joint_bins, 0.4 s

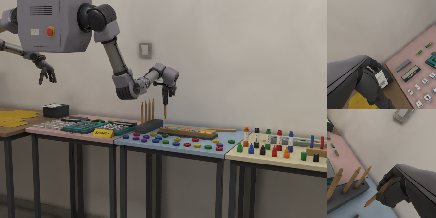R joints 17 9 92 35 -64 -33, 598 -242 157, 21 13 -97, 83 51 25, 4, tips 15 35 124, 21 55 125, 5 54 125, -12 41 57, -27 38 52. L joints -26 77 120 40 -44 45, 439 463 244, 0 0 -100, -100 0 0, 96, tips 15 12 123, 26 -105 124, 5 -106 125, -16 -106 122, -40 -102 103. Torso joints 531. Base. Camera -1507 -1339 526, 87 46 -17, 47 -88 1

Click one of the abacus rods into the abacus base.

104 151 146 142 139 140 0 128 128 128 128 128 128 128 128 128 128 130 127 128 128 128 128 128 128 128 128 128 255 128 128 128 128 128 128 128 128 128 128 128 128 128 128 128 128 128 128 128
